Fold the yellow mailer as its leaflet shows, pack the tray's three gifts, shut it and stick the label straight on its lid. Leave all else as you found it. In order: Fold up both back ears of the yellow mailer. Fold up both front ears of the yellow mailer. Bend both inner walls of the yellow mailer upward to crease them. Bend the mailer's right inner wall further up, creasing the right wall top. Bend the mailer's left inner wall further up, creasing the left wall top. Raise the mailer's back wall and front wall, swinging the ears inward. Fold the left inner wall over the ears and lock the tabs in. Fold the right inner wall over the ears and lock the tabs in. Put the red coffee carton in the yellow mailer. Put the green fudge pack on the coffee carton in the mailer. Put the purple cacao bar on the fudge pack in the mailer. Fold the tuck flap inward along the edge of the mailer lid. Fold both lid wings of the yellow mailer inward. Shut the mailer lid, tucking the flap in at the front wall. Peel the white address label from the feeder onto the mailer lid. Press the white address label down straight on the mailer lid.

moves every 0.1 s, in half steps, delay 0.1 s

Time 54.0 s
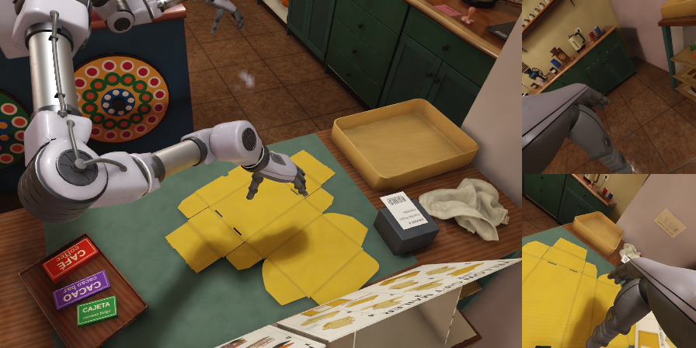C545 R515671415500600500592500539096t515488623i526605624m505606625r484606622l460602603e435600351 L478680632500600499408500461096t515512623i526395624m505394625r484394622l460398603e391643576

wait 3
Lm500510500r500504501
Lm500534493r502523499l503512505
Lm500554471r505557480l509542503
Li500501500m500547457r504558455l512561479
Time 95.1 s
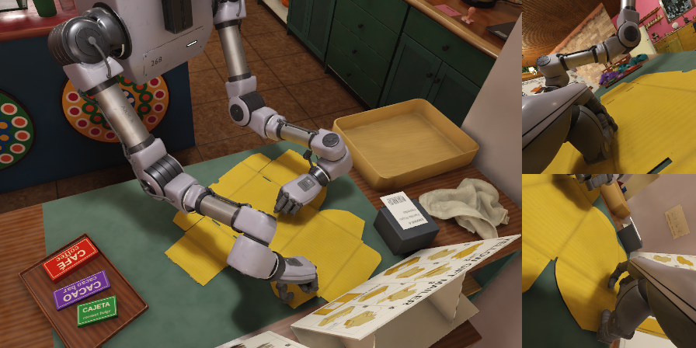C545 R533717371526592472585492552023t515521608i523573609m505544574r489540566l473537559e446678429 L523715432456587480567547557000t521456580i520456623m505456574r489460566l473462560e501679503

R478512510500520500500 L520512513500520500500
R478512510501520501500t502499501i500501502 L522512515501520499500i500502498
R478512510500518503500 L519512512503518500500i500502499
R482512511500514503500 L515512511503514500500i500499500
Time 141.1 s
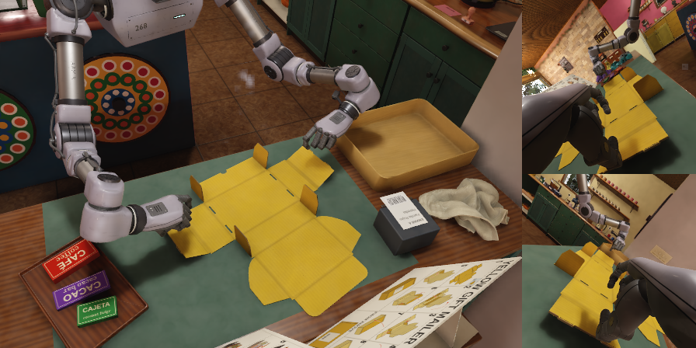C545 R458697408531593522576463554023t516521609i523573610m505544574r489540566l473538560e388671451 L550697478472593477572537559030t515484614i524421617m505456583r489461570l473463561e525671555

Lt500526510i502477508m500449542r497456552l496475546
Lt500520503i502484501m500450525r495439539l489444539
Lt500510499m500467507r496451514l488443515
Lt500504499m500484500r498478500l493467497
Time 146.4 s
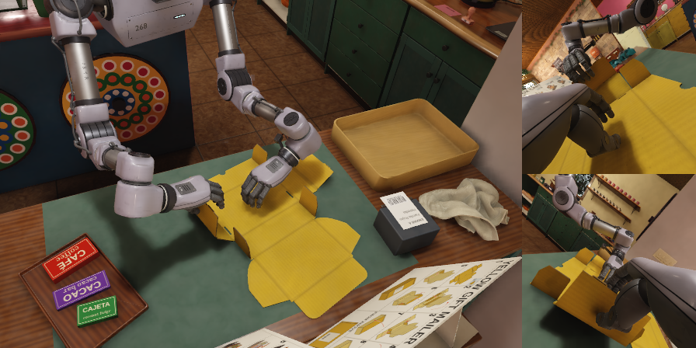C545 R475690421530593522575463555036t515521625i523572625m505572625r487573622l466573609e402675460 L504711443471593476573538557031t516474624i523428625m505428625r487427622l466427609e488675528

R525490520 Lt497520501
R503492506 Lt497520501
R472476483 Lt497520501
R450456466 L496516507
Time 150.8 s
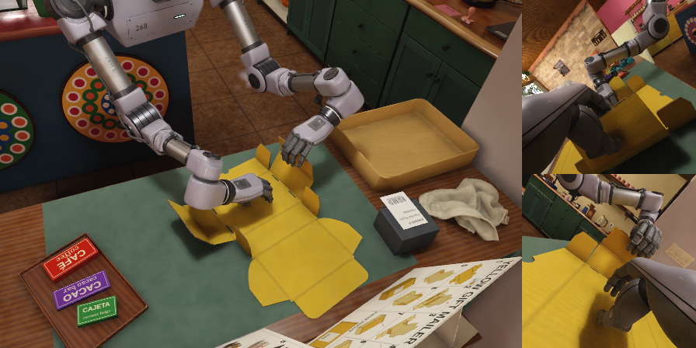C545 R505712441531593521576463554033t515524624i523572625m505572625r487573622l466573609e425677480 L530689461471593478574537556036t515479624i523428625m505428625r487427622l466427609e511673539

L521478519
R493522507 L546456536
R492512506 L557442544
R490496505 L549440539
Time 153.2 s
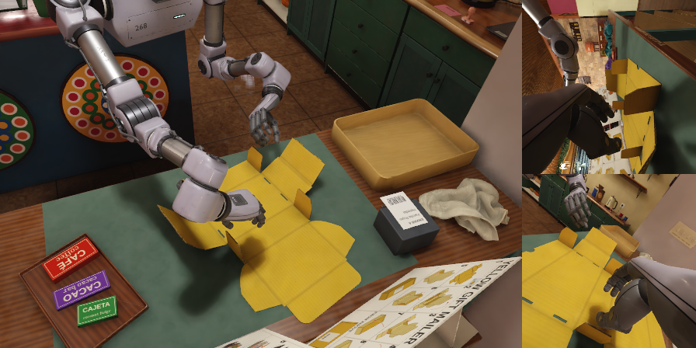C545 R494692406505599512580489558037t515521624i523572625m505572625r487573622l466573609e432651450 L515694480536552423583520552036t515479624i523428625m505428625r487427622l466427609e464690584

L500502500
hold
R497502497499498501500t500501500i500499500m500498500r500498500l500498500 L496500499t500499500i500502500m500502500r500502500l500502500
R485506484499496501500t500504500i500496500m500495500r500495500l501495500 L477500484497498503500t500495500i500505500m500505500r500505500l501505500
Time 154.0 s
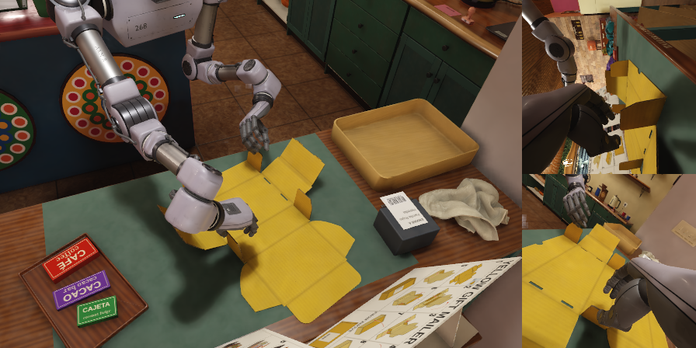C545 R490696401504599511579490560027t515525624i522568625m505566625r487567622l468567609e431648447 L508697475536551422581524553024t515473624i522434625m505434625r488434622l468433609e453688577

R503528503t500504500i500496500m500495500r500495500l501495500 L503528503504500496500t500496500i499505500m500505500r500505500l501505500
R499518499t500504500i500496500m500495500r500495500l501495500 L499518499t500496500i499505500m500505500r500505500l501505500
R499510499t500504500i500496500m500495500r500495500l501495500 L499510499t500496500i499506500m500505500r500505500l501505500
Rt500504500i500495500m500495500r500495500l501495500 Lt500496500i499506500m500505500r500505500l501505500
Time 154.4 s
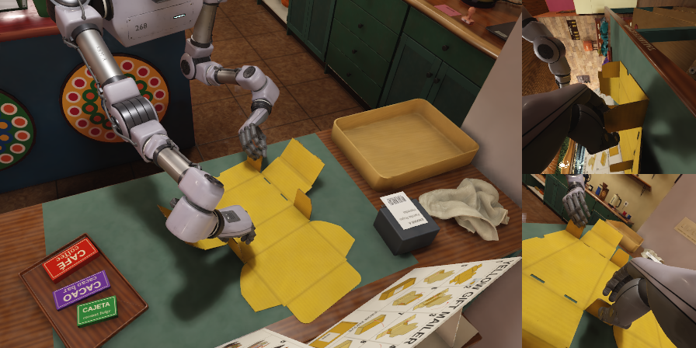C545 R490701401504599511579490560016t515530624i522562625m505559625r488560622l469560609e431648447 L508702476537552423582521554013t515469624i522441626m505440625r488440622l469440609e452688578

Rt500504500i500495500m500495500r500495500l501495500 Lt500496500i499506500m500505500r500506500l501505500
Rt500505500i500495500m500495500r500495500l501495500 Lt500496500i499506500m500505500r501506500l501505500
R500502500t500505500i500495500m500495500r500495500l501496500 Lt500496500m500505500r500505500l501504500
Rt500505500i500495500r500496500 Lt500495500
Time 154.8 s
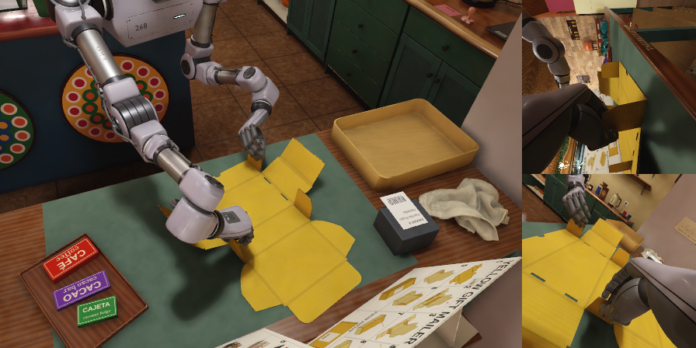C545 R491701402504599511579490560005t515535624i521556625m505553626r489554622l470554609e431648447 L508702476537552423582521554002t515464624i521447626m505447626r489447622l470446610e452688578

Rt500501500m500499500 L500502500t500493498i500506498m500502499r500503500l501503500
R500502500t501514495i500494497m500496497r500496500l501497500 L500504500t502480492i499513495m500505497r500504500l501504500
R499506501t503527488i499488494m500492496r500496498 L500506500t504468483i498519490m500509494
R499512501499500499500t505536481i499484491m500489494r501493497 L500510500501500501500t506466481i498521489m500510494
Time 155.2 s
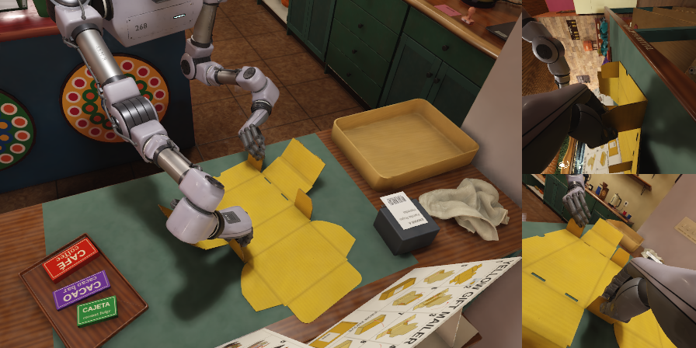C545 R491701401504599511579490560000t515538624i521552624m505552625r489551623l471551610e431648447 L508703476537552423582521554000t514461624i521449626m505448626r489452622l471450610e452688578

R497514503497500497500t505534482 L501514499506502503500t506466482i498523489m500512494
R492516509488502492500t505534482i499484492m500488494l500498500 L504512496513502506500t507468483
R487516518482502487500 L508510491520502513500
R480514525478504483500 L508508488526504519500
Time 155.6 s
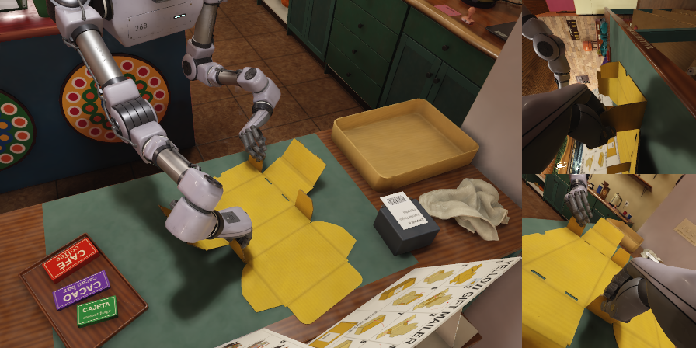C545 R490702402510599503579490561000t515540623i521552624m505551625r489551622l472549610e427657452 L510703474534558426581521554000t513460623i521450626m505447625r489453622l472451610e455689574

R480514528476504481500r501492496 L509508487531506520500
R480514528472504480500 L512508484532506521500m500514493
R479514529469504477500 L513506482534504523500
R479516529471504476500 L513506482535504524500t511468483i498521490m500516492
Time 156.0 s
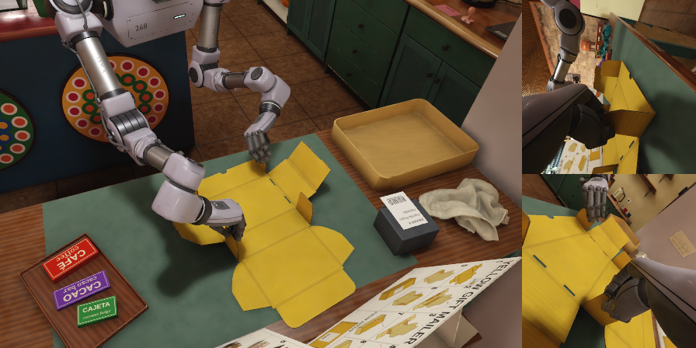C545 R488701405522597486579491560000t515540623i521552624m505551626r489550622l472548609e418672463 L511703471524574437581521555000t511460623i521451625m505445626r489453622l472451610e464689563

R479518529471502476500 L509508481535504524500
R480520528472502477500 L508508480532504524500
R480520525475504480500m500489494r500494497 L503510481528504523500t513467482
R485520519484502488500 L499510489519504515500
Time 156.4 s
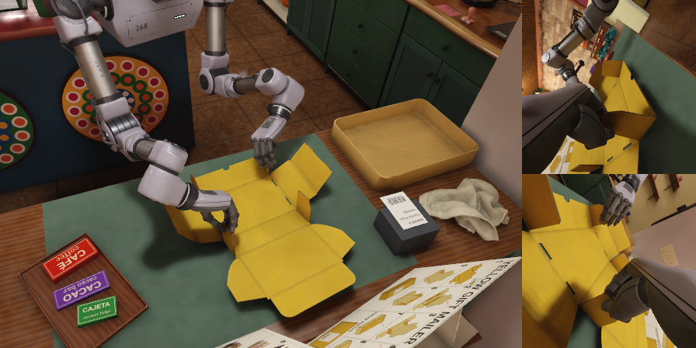C545 R485701409537586466579490561000t514540623i521552624m505551626r489551622l472548609e409682475 L514703468510588454579521557000t510460623i521451625m505446626r489453622l472451610e474687551

hold
hold
Lt514466482i498519490m500516491
R495520506 L494512503
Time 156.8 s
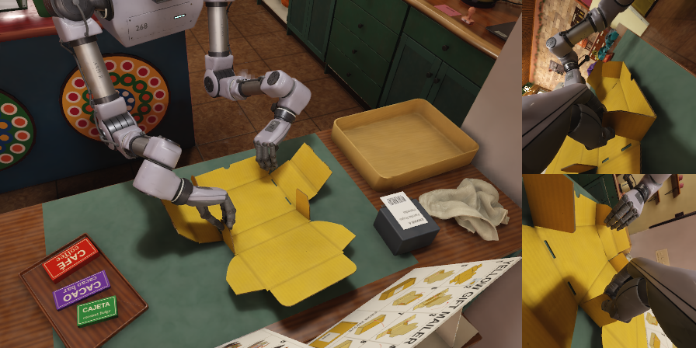C545 R485701410540583461579490561000t514541623i521552624m505552626r489551623l472548609e407683477 L514703466507591459579520558000t511461623i520452625m505446626r489453622l472451610e475687549

R491526510500502500500 L494518503503502506500
R489532515496504499500 L496524504506504508500
R490536523491506495500 L497524503510506509500
R489538530488506492500 L499526501515508511500t508467483i498520490m500514493
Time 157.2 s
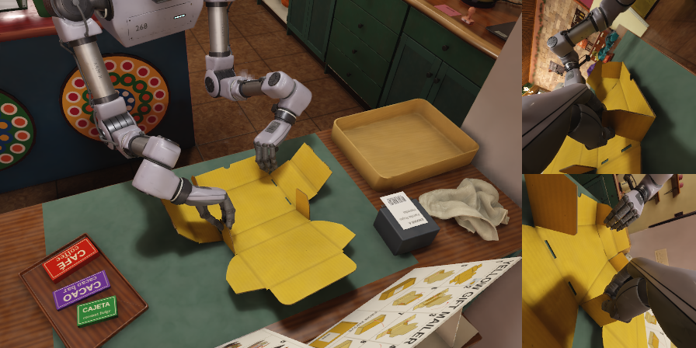C545 R484701410541581458580490559000t514541623i521552624m505552626r489552623l472548609e406685481 L514703466504592460580521556000t511460623i521451625m505445626r489453622l472451610e477686548

R489540533487508491500 L497526500516510512500
R489540530485508492500 L499526499516510512500
R491540530485508492500 L500526497516510512500
R491540527488508492500 L499526499513510512500
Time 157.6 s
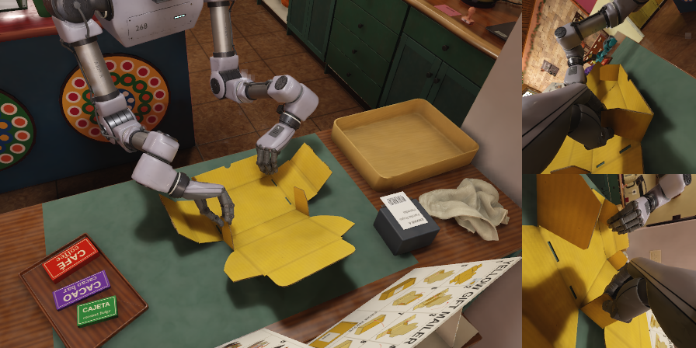C545 R484702414545572447582490556000t513541623i521552624m505553626r489554623l472548609e404688493 L515704464497595470582520554000t510459622i521451625m505445626r489453622l472451610e483683542

R490536520493506496500 L497526503508508510500
L495524506
hold
hold
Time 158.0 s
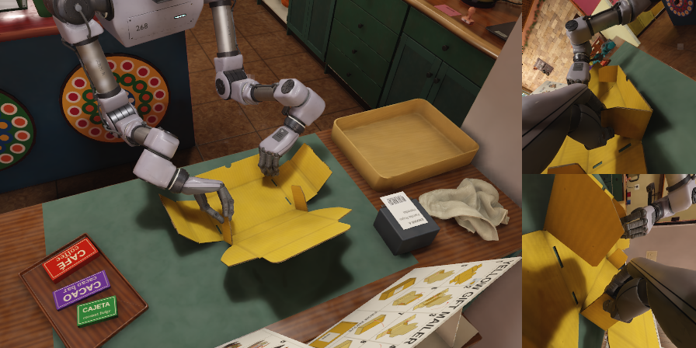C545 R484703416547566441583490554000t512542622i521553625m505553627r489555623l472548609e403689498 L515704463494597475583519552000t510459623i521451625m505445626r489453622l472451610e485682540

hold
R486530512513508509500 L503528503499508504500
R478532518520514513500 L513530495499510504500
R477534519525510514500 L518534495
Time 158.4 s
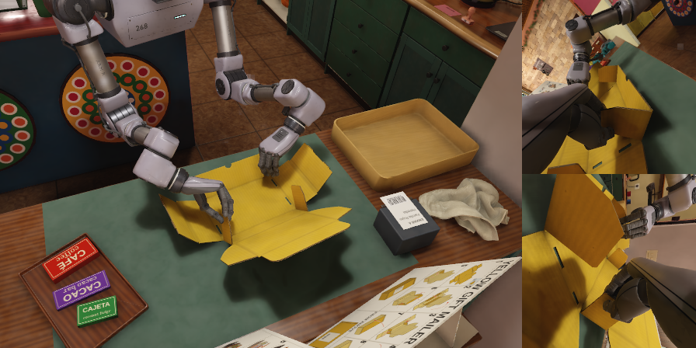C545 R483704417543569442585490551000t512542622i521553625m505553627r489555623l472548609e404689499 L516704462493596475584519551000t510459622i521451625m505445626r489453622l472451610e488681539

R475534518526502516500 L513540498500506503500
R475542518526498516500 L506544500
R474550520526498516500 L503540503
R473560521 L504538504
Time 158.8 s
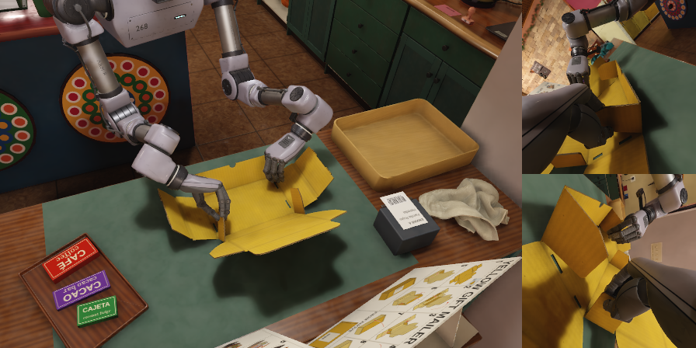C545 R481703418538578449587489548000t512543622i521555625m505554627r489555623l472549610e404688497 L520708459492596475585520548000t510456622i521449626m505443627r489453622l472451610e492680537

R473568521 L502538504i498524488
R475572521 L500538503
R478578524 L499534504500500500500
R481580526505498507500 L499528507t508471484i498527487
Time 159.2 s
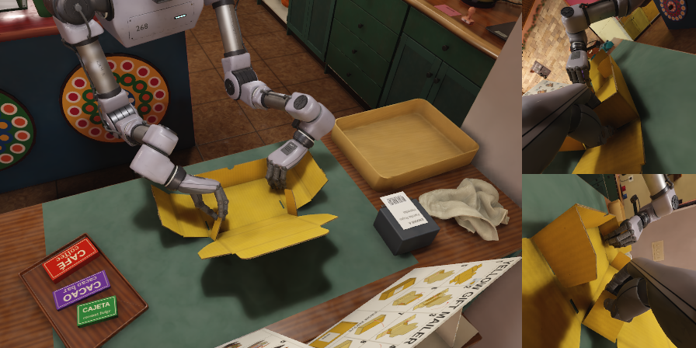C545 R479705419537578450588489547000t512546621i522561627m505556628r488557624l471553611e403689498 L521712457490596475585521548000t511456622i521447627m505444627r489453622l472451610e493679536

R491504510501500501500 L491498513500500500500m500514493r500505497
hold
Rt507527485m500485492r501490495l501495498
Ri499482492 Li498525488m500515492r500502499
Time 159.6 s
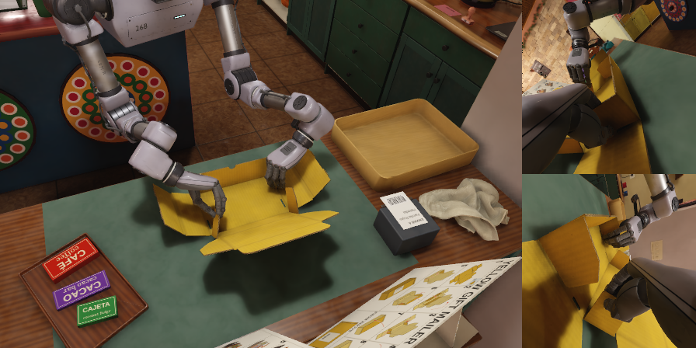C545 R478704420537578449588489546000t512544621i521555625m505554627r489555624l471551610e404689499 L520711458490596476585521549000t510457622i521448626m505444627r489455621l472451610e493679536

hold
hold
hold
R510512501506492503500 L499506513500496500500r500501500
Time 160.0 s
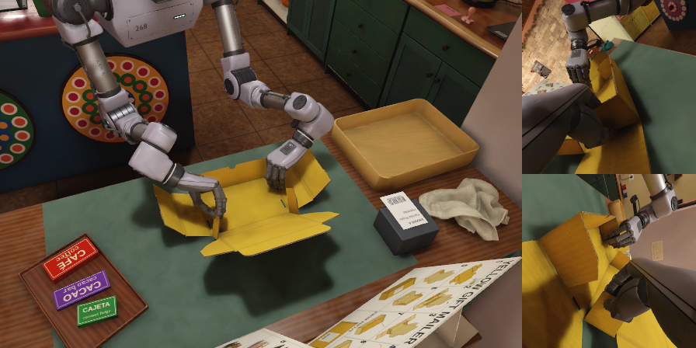C545 R478704420536578449588489547000t512544621i521556626m505554627r489555623l471551610e404689498 L520711458490596475585521549000t510457622i521448626m505444627r489455620l472451610e493679536

R520512499509486505500t506523489i499484494m500488494r501493497l500496499 L501504523499492499500t508476488i498521490m500513493r500499500
R531512496509484505500t505519492i499486495m500490495l500497499 L503506530499488499500t507480491i498519492m500512494r500499500
R538514497506482503500t504516493i499487495r500494497 L503506532500486500500t507483493i499517493m500511495r500499501
R541514500503482500500t504514494i499488495m500491495 L502508534501484499500t506485494i499516493m500510495r500498501
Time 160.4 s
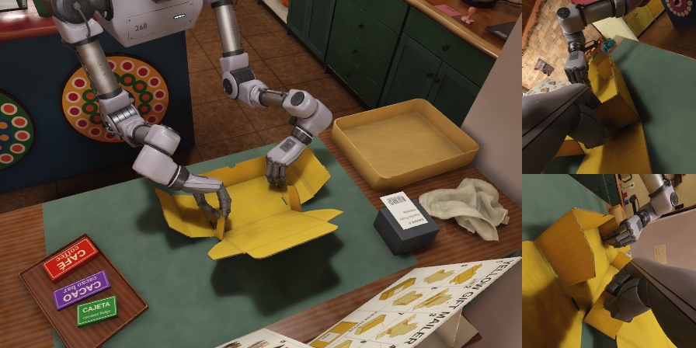C545 R485704419539581457583490555000t512544622i521557626m505554627r489555623l471551610e409687491 L521711462493596474581521555000t510457622i521447626m505444627r489454621l472451610e491682542

R541514500501484499500t504513495i499489496m500492496r500494498l500497499 L500508533501484499500t505487495i499515494m500509496
R535514500503486500500t504512496i499491497r500495498 L500508530500486500500t505487495m500508496
R528514499503488500500t504511496 L501506525501488501500t505488496i499514495m500507497
R517512499501492499500i499491497m500493496 Lr500497501
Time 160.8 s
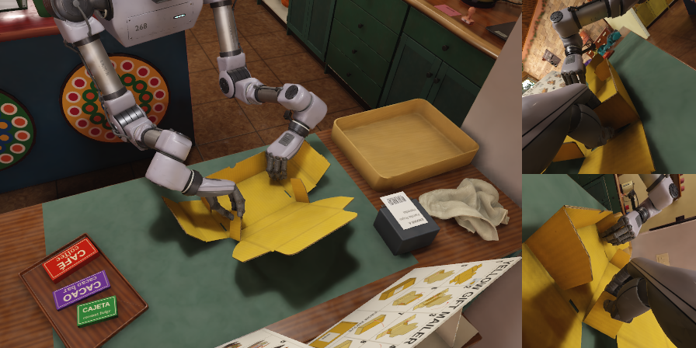C545 R492704419543581461577489563000t512543622i521557626m505554627r488556624l471552610e414684487 L521711467496596473575521563000t511458622i521447626m505445627r489454621l472451610e488685548

Rt503510497 L498506509500498500500t504489497r500497502
Ri499492498 Li499514495m500506497r500496502
hold
hold
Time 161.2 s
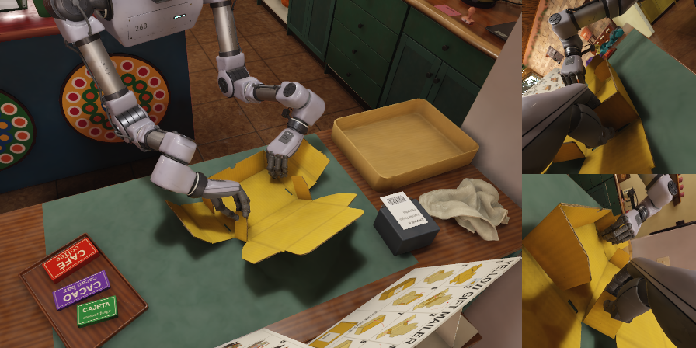C545 R493704419544581462576489565000t512543622i521557626m505555627r488556624l471551610e415683486 L521711467497596473574521564000t511459623i521447626m505445627r489454621l472451610e487685549

R487514499489490503500i499491497m500493497l500497499 L494510503503510500500t503489496r500497501
R476514497478480504500 L490512499504518498500
R469518493479472505500 L489514498503518500500r500497502
R466522490486470509500t502509497m500492496l500501500 L490514499500514500500
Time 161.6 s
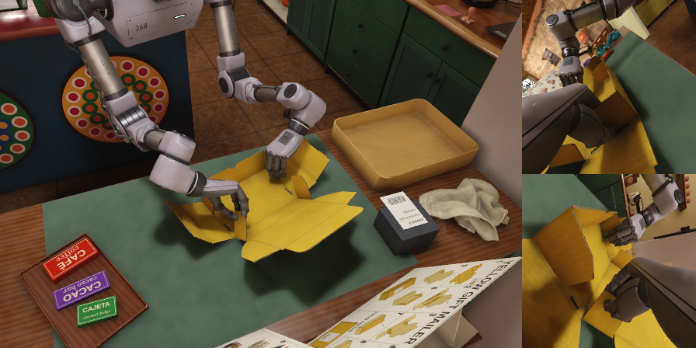C545 R491703418548577458568498574000t513544622i521558627m505555627r489555623l472548609e413684485 L520711466495597474579519558000t511458623i521447626m505445627r489453621l472451610e488684546

R470528497496478513500t503507498i499489496r500494498l500501500 L492514500
R473532508506490514500 L493514502
R478536515514498518500
R480540519515502522500 L496512507
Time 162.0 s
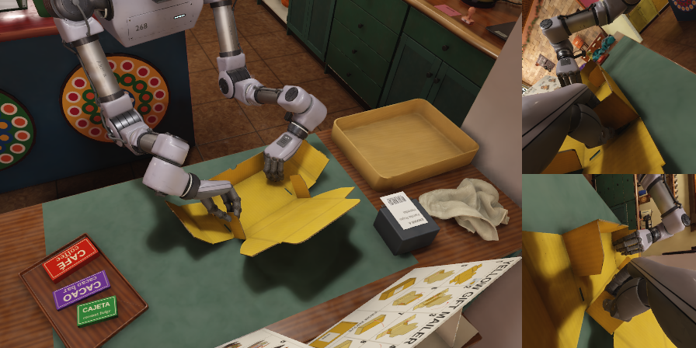C545 R487704418548579462560502580000t514543622i521557626m505554626r489552622l472545607e411683481 L519712465495596474581519555000t511459623i521448626m505445627r489453622l472451610e488684545

R487536518515506519500 Lt503489496m500506497r500499500
R492526515516512512500 L500512506
R495522512517522502500
R493520510515528495500t502511496i499493497l500501500
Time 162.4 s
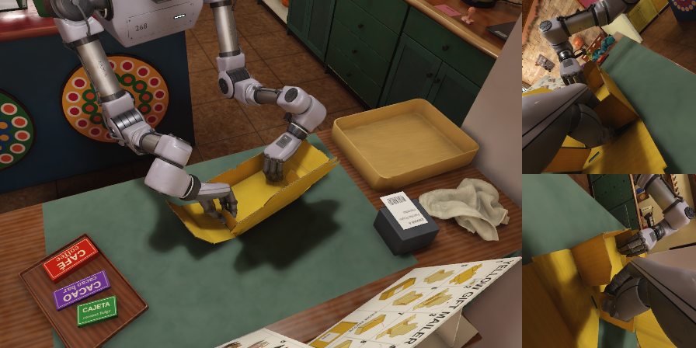C545 R485708420538586467565500576000t514540623i521555626m505552625r489551622l472549609e412684483 L519713466494597475581519555000t511459623i521448626m505445627r489452622l472451610e488684545

R495518509510520495500
Ri500496499m500496499
Ri500497499
hold
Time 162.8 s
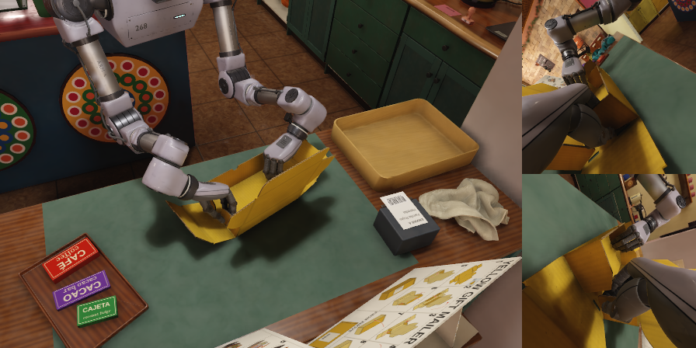C545 R484709421538586467573494569000t513539624i521553625m505552626r489552622l471552609e410685485 L519713466494597474581519555000t511459623i521448626m505445627r489452622l472451610e488684545

R494516503504504501500t504513495 L499510504501500499500
R493524507503510494500i500497499 L497512506501498499500t502489496m500505498
R489534512502516489500 L496514507500496500500
R489542515502512489500 L495516509
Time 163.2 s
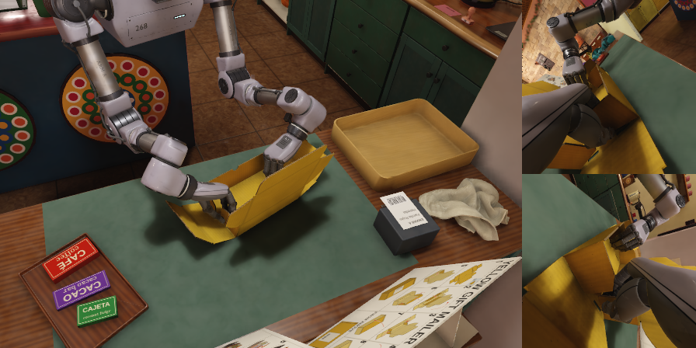C545 R484710422541584464576491565000t513539623i521553625m505552626r489553622l471553610e407686489 L519713466495597475580519557000t510459623i521448626m505444628r489451623l472451610e487684545

R491540513500506494500 L496516507t502489496r500501499
R495532509495504493500
R498528511491504492500i500499499r500496498l502495498 L499514507
R502528518487504488500t504513496i500494498m500494497l500497499
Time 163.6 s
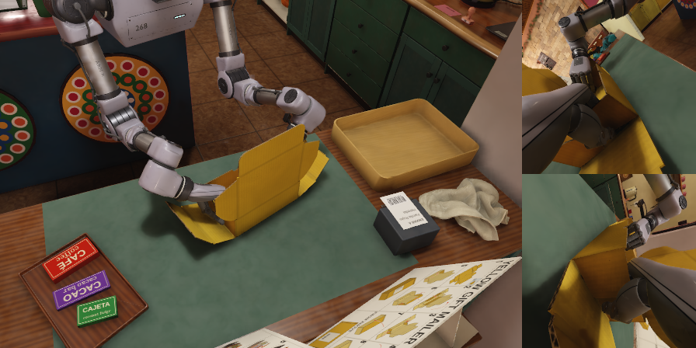C545 R484713423545579459577489563000t513539623i521552625m505552626r489553623l471554610e404688494 L519713466495597475580519557000t510459623i521448626m505445627r489452622l472451610e487684545

R507530522485504487500 L500514508
R515530525487504488500
R518530525488502492500
R514530521
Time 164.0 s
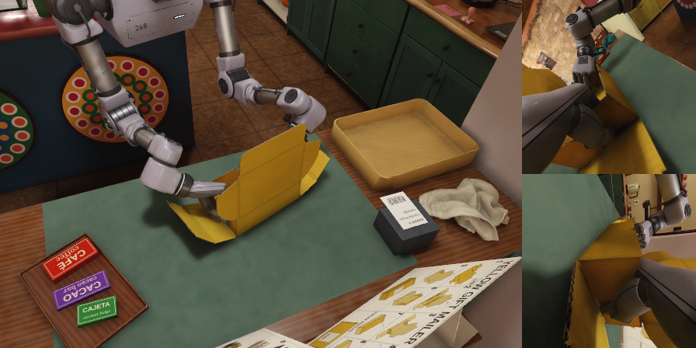C545 R487713426551570449577489562000t513538624i521551625m505551625r489550621l471552609e404689502 L519713466495597475580519557000t510459623i521449626m505445627r489452622l472451610e488684546

R503530514499500499500
hold
Li499510496
hold
L495512506t501493498i499506498m500503499
L500510506500498500500t500499500i500501500m500501500
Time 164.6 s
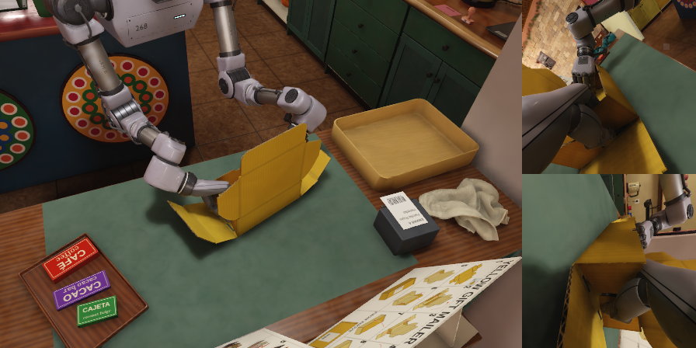C545 R488713426551569449578489562000t513538624i521552625m505551625r489550621l471551609e405689503 L520713466495597475580519557000t510460623i521449626m505445627r489452622l472451610e488684546

L504506504500496500500t500501500i500499500m500499500r500499500
L504504504500494500500l500499500
L503500506t500502500i500499500m500499499r500499500l500498500
L503496506500496500500t500502500i500497500r500498500
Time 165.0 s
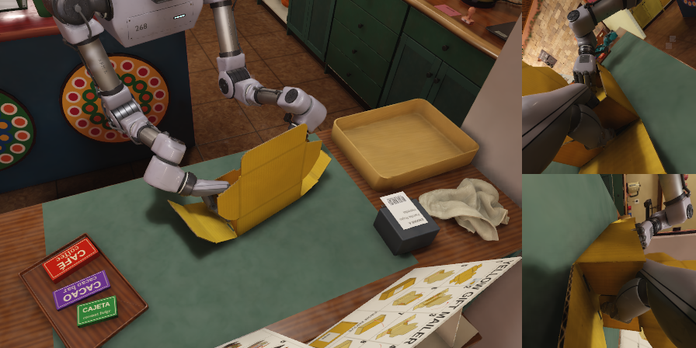C545 R488713426551569449578489562000t513538624i521552625m505551625r489550621l471551609e405689503 L520713466496597475578519560000t510460623i521448626m505443628r489451622l471451609e488684546

L502478504500496500500t500505500i500495500m500496499r500495500l499495500
L503442503497496500500t502510501i501488500m500492499r499487499l498492500
L503410503t504514501i502481498m500491499r499485499l497485500
L504400504499500501500t504512501i501486498m500492499r499486500l498489500
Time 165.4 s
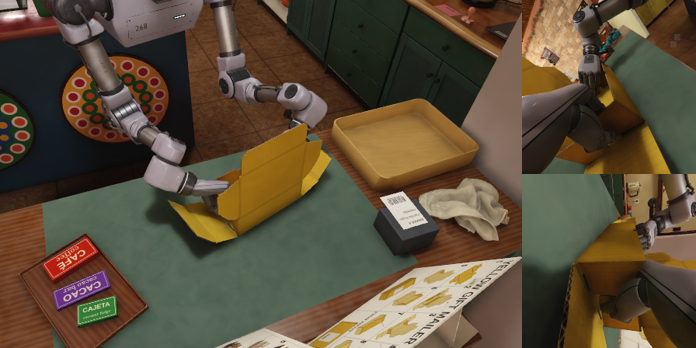C545 R488713426551569449578489562000t513538624i521552625m505551625r489550621l471551609e406689503 L521705465497596474576519562014t511469623i521442627m505437626r488442621l470444609e489684545

L510410507500500500500t503506500i501493499
L531432517501498493500t501501501l499494500
L554458530502496486500t501498501
L573482542501498484500
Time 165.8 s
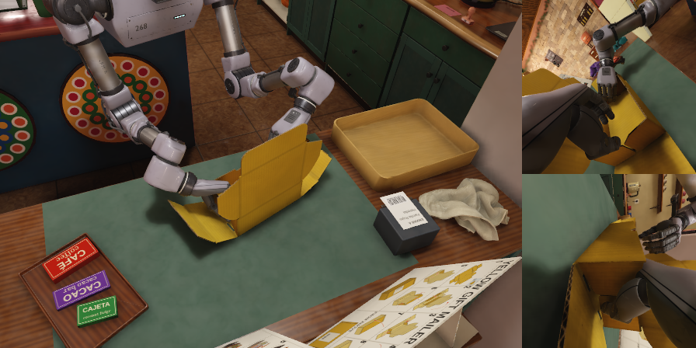C545 R488713426551569449578489562000t513538624i521553625m505551625r489550621l471551609e405689503 L526688467500596474576517562031t514477624i522431625m505431625r487431622l468432610e497681543

L582498550501500487500
L583506554500502492500
L586508557
L583510560497500500500m500501500
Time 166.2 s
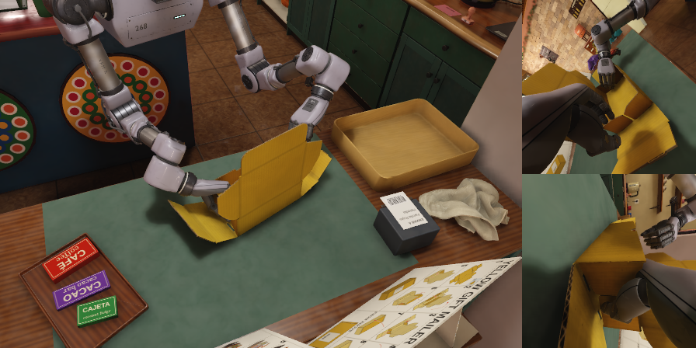C545 R488713426551569449578489562000t513538624i521552625m505551625r489550621l471551609e405689503 L544687476508596474578510562029t515475625i522431625m505431625r487431622l467430609e514678556

L576512556497500503500
L562512548496500504500
L544508535
L519504520
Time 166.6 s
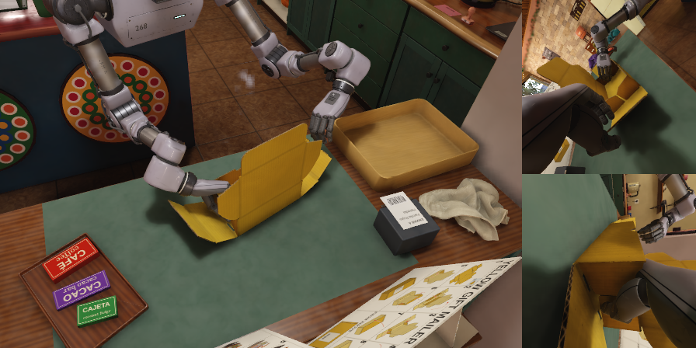C545 R488713426551569449578489562000t513538624i521552625m505551625r489550621l471551609e405689503 L559689487506596471577514562028t515475625i522431625m505432625r487431622l467430609e526673569

hold
L499502504
hold
L499512504500500503500t500502500i500498501m500497500r500498500l500498500
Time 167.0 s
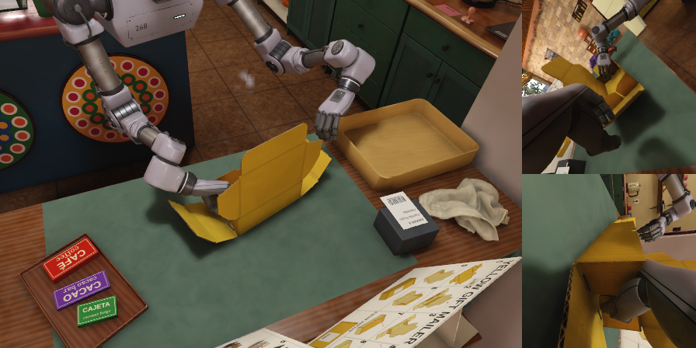C545 R488713426551569449578489562000t513538624i521552625m505551625r489550621l471551609e405689503 L560689487506595471577514562028t515475625i522431625m505432625r487431622l467430609e526672569

R496526510 L502534507495500509500t500506500i501495501m500494500r499494500l499495500
L503556508491500513500t500509500i501492500m500491500r499492500l498492500
R496524510 L506564511489500515500t500510500i501490500m500490500r499490500l498491500
L496558502491500513500t500511500i501489500m500489500r499490500l498492500
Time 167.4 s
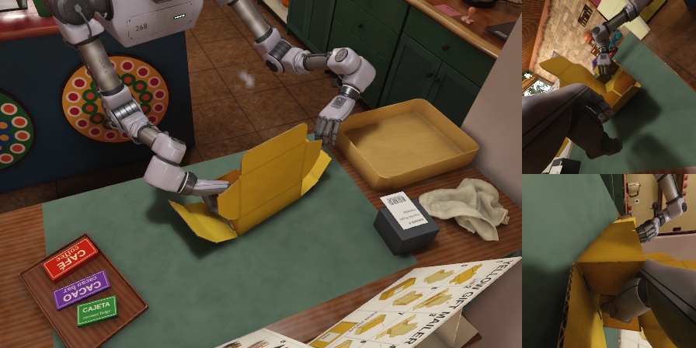C545 R488713426551569449578489562000t513538624i521553625m505551625r489550621l471551609e406689503 L561698488499594466576523561046t515484625i523423626m505422626r486422622l465422610e526673572

L474546484492500512500t500510500i501490500m500490500r499490500l499493500
L452532467493500510500m500491500
L441520457493500510500m500492500
L444504460489500512500l500499500
